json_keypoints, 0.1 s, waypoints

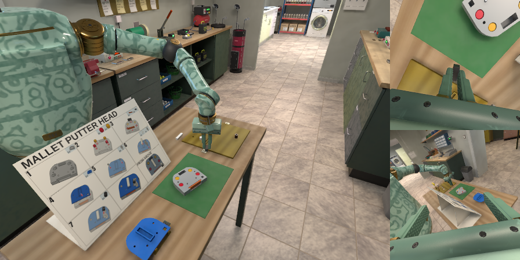R 347 -283 432, 23 94 -26, 95 -28 -14, 110. L 424 480 67, 3 -1 -100, -76 -65 -1, 11. Base. Camera 939 -11 622, -64 53 -56, 65 76 -1
{"right": {"points": [319.4, -395.5, 463.6, 285.4, -265.2, 441.1, 409.0, -301.0, 422.8]}, "left": {"points": [420.1, 482.0, 187.0, 411.9, 470.0, 66.9, 435.7, 490.4, 67.3]}, "base": [0.0, 0.0, 0.000]}

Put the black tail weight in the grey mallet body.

{"right": {"points": [319.5, -395.5, 463.0, 285.5, -265.2, 440.5, 409.1, -301.0, 422.2]}, "left": {"points": [421.3, 458.1, 184.8, 414.2, 446.8, 64.7, 438.0, 463.0, 65.2]}, "base": [0.0, -0.2, 0.000]}
